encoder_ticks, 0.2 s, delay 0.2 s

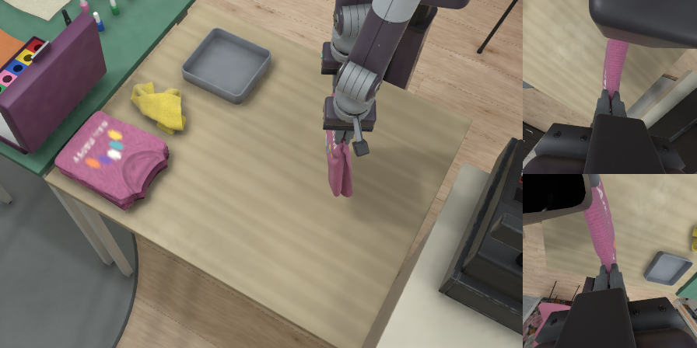R joints -40 30 38 86 3 32 11, 343 56 310, -8 -4 -100, 45 -89 -1, 8. L joints -8 45 13 93 8 34 -151, 458 120 310, -11 -6 -99, -46 89 0, 8. Torso joints 968. Base. Camera 1085 298 1300, -41 -25 -88, -51 86 0
1592,2384,2478,3025,2080,2409,2169,8,1961,2565,2199,3111,2134,2432,329,8,968,0,0,2048

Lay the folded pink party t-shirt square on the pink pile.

1631,2371,2478,3035,2040,2415,1999,5,1970,2552,2200,3122,2155,2426,470,4,968,0,0,2048
